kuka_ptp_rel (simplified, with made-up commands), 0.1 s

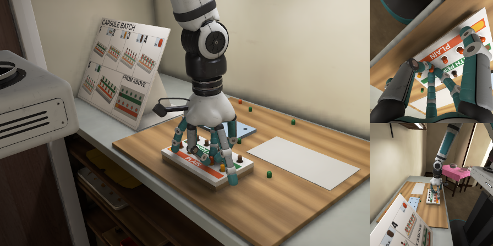R joints 9 35 129 1 16 -10, 443 -60 53, 0 0 -100, 100 1 0, 10, tips 0 -14 146, 89 -29 145, 8 11 145, -7 11 145, -97 -32 142. Torso joints 807. Base. Camera 1 -589 451, 53 74 -41, 79 -61 -8

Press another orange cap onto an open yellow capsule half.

PTP_REL {A1 0.00, A2 -0.14, A3 0.07, A4 0.00, A5 0.07, A6 0.00}
GRIP(15.2)
